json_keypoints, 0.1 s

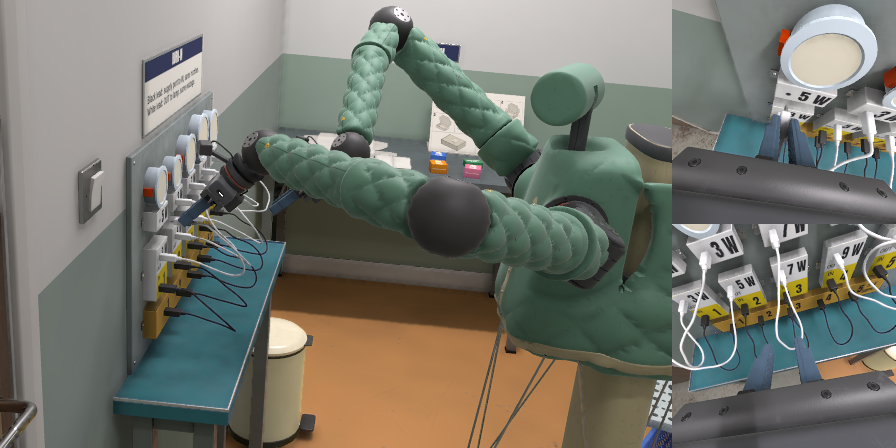R 706 40 1030, 74 -3 -68, -4 -100 -1, 28. L 859 265 1063, 71 -1 -71, 0 -100 1, 12. Base. Camera 524 1734 1591, 3 -94 -33, -100 -6 8
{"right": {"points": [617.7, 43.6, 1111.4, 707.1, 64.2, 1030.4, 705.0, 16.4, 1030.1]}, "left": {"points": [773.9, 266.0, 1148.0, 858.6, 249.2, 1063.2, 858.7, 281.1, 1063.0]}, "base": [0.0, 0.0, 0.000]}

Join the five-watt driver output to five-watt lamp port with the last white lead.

{"right": {"points": [618.6, -13.5, 1105.7, 707.3, 3.1, 1023.1, 703.2, -44.6, 1022.9]}, "left": {"points": [774.9, 265.6, 1147.9, 859.7, 254.8, 1063.1, 859.7, 274.8, 1063.0]}, "base": [0.1, -0.1, 0.000]}
